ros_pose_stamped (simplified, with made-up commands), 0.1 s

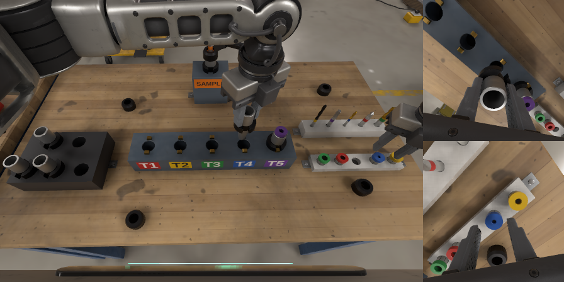R 370 -442 72, 0 0 -100, -48 -88 0, 38. L 393 -75 175, 0 1 -100, 52 -85 -1, 32. Base. Head 0 57. Camera 110 -1 517, 54 0 -84, 0 -100 0
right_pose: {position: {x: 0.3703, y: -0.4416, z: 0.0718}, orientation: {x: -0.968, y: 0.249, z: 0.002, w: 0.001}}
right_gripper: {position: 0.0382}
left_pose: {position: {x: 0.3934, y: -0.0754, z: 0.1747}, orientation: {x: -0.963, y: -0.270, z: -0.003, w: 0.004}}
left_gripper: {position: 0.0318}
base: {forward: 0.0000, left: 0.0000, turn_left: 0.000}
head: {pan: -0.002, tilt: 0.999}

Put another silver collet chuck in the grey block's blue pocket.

right_pose: {position: {x: 0.3702, y: -0.4412, z: 0.0720}, orientation: {x: -0.968, y: 0.249, z: 0.002, w: 0.001}}
left_pose: {position: {x: 0.3934, y: -0.0844, z: 0.1687}, orientation: {x: -0.963, y: -0.269, z: -0.002, w: 0.002}}
left_gripper: {position: 0.0000}
base: {forward: -0.0002, left: 0.0001, turn_left: 0.000}
head: {pan: -0.001, tilt: 0.997}
